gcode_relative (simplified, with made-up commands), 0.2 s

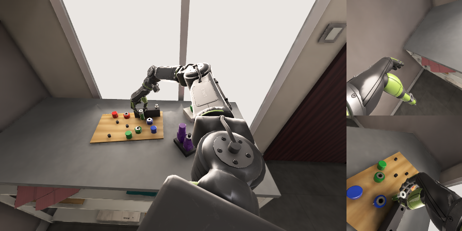R 504 -535 75, -2 0 -100, 72 70 -1, 16, tips 15 31 124, 24 61 126, 6 62 126, -10 41 61, -21 40 56. L 580 111 231, 0 0 -100, -100 0 0, 96, tips 15 12 123, 21 -106 124, 4 -106 125, -13 -107 122, -28 -104 102. Base. Head -63 41. Camera 62 -77 574, 35 -67 -66, -89 -46 0

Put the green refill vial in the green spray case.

T1 G91 G1 X-0.2 Y0.5 Z19.3 A0.0 B0.0 C0.0 S0.8
